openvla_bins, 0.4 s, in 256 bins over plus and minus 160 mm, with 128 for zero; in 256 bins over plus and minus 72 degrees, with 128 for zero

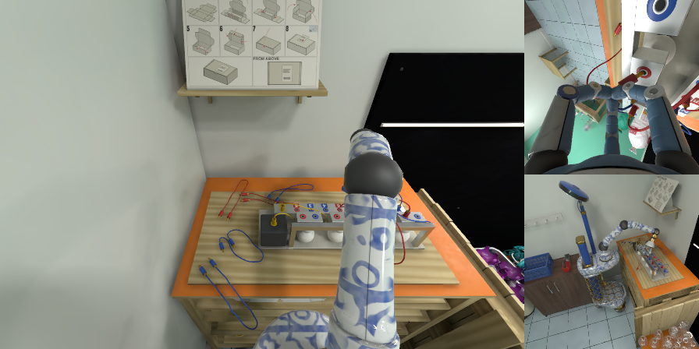R 394 130 686, 31 95 10, 56 -27 78, 0, tips 0 -6 134, 5 4 134, -7 5 135. Base. Head 0 40. Camera 1607, 0 -76 -64

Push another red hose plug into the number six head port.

129 130 132 129 127 129 0 128 128 128 128 128 128 128 128 128 128 128 128 128 128
